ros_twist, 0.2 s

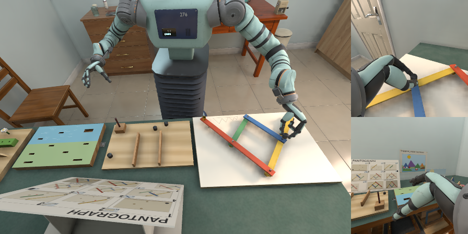R 358 -327 958, 61 55 -57, 79 -50 37, 81, tips 13 -10 103, 18 89 104, 3 90 105. L 498 454 873, 56 -30 -77, -46 -89 1, 6, tips 13 -26 104, 13 -51 105, 6 -37 53. Base. Camera 887 139 1380, -64 -15 -75, -16 99 -7

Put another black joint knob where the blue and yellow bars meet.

right_twist: {linear: {x: 0.000, y: 0.000, z: 0.000}, angular: {x: 0.00, y: 0.00, z: 0.00}}
right_gripper: {position: 0.081}
right_thumb: {thumb_x: 0.000, thumb_y: 0.000, thumb_z: 0.000}
right_index: {index_x: 0.000, index_y: 0.000, index_z: 0.000}
right_middle: {middle_x: 0.000, middle_y: 0.000, middle_z: 0.000}
left_twist: {linear: {x: 0.000, y: 0.002, z: -0.004}, angular: {x: 0.00, y: 0.00, z: 0.00}}
left_gripper: {position: 0.000}
left_thumb: {thumb_x: 0.000, thumb_y: 0.000, thumb_z: 0.000}
left_index: {index_x: 0.000, index_y: 0.000, index_z: 0.000}
left_middle: {middle_x: 0.000, middle_y: 0.000, middle_z: 0.000}
cmd_vel: {linear: {x: 0.000, y: 0.000}, angular: {z: 0.00}}
